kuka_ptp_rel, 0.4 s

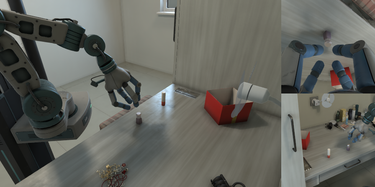R joints 78 -109 -21 141 17 37 -14, 394 -79 110, 44 -1 -90, 76 53 37, 33, tips 0 -26 157, 26 0 157, 0 25 157, -26 0 157. Torso joints 444. Camera 408 -687 493, 3 87 -49, 100 -6 -4

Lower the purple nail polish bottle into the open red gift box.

PTP_REL {A1 3.23, A2 -3.74, A3 0.01, A4 -0.06, A5 0.28, A6 0.07, A7 0.27}
GRIP(32.2)
